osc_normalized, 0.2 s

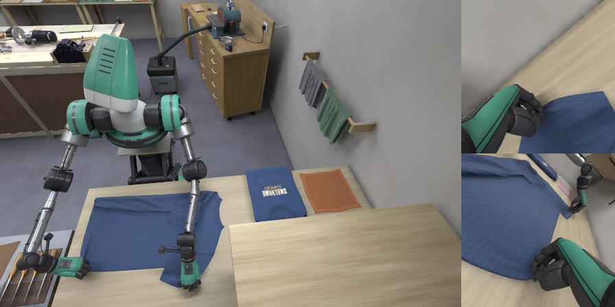R 600 -235 16, 1 0 -100, 1 100 0, 0, tips 16 46 121, 22 56 125, 4 55 125, -13 52 122, -28 54 109. L 707 227 15, 2 0 -100, -100 0 -2, 0, tips 17 -47 120, 21 -60 125, 4 -56 124, -13 -55 122, -28 -57 109. Base. Camera 929 358 1126, -63 10 -77, 13 99 2

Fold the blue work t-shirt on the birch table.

[0.000, 0.000, 0.000, 0.000, 0.000, 0.000, 1.00, 0.004, 0.008, -0.004, 0.000, -0.008, 0.001, 0.000, 0.000, 0.000, 0.000, -0.015, 0.000, 0.005, -0.010, 0.000, 0.000, 0.000, 0.000, 0.000, 0.000, 0.000, 1.00, 0.000, 0.000, 0.000, 0.000, 0.000, 0.000, 0.000, 0.000, 0.000, 0.000, 0.000, 0.000, 0.000, 0.000, 0.000, 0.000, 0.000, 0.000]
